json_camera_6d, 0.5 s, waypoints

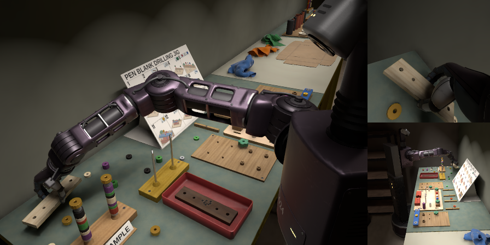R -354 203 764, 4 86 51, -94 -13 30, 41, tips 12 12 104, 20 66 105, 5 66 105, -8 34 50, -18 33 45. Base. Camera 588, -5 -86 -51
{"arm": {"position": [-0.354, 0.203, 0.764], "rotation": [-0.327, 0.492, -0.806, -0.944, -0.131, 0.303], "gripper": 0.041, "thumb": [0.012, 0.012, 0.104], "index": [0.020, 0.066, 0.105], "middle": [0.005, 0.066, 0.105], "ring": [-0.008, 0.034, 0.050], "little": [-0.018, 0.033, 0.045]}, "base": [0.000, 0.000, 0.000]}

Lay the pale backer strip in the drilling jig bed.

{"arm": {"position": [-0.319, 0.185, 0.708], "rotation": [-0.194, 0.507, -0.840, -0.980, -0.060, 0.191], "gripper": 0.026, "thumb": [0.014, 0.035, 0.099], "index": [0.019, 0.055, 0.103], "middle": [0.005, 0.055, 0.103], "ring": [-0.008, 0.035, 0.047], "little": [-0.018, 0.034, 0.043]}, "base": [0.000, 0.000, 0.000]}
